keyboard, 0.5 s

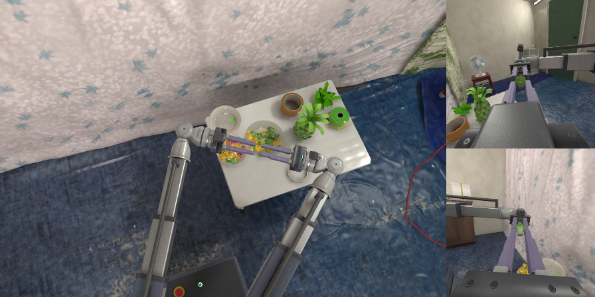R 144 1150 405, -97 -3 24, 24 0 97, 18. L 103 1156 414, 97 0 -24, -24 0 -97, 20. Camera 1457, 0 94 34, 100 0 0

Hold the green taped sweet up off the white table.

R> a16 f1 w3 q1 L> r1 x6
